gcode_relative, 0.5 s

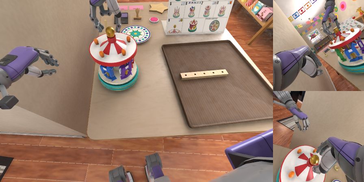R 576 -50 981, 0 0 -100, 50 87 0, 46, tips 13 16 124, 24 77 126, 6 77 125, -10 40 66. L 526 175 909, 43 -24 -87, -76 42 -50, 10, tips 15 -34 125, 21 -60 126, 4 -59 125, -12 -60 122. Base. Head -18 59. Camera 175 -21 1203, 48 -16 -86, -31 -95 0

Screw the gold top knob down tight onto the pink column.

T1 G91 G1 X-6.4 Y-1.4 Z0.4 A0.0 B0.0 C0.0 S41.7
T1 M100 (thumb) 1.1 3.2 0.0
T1 M100 (index) 0.0 -4.1 -1.0
T1 M100 (middle) 0.0 -3.8 0.0
T2 G91 G1 X0.0 Y0.0 Z0.0 A0.0 B0.0 C0.0 S10.5
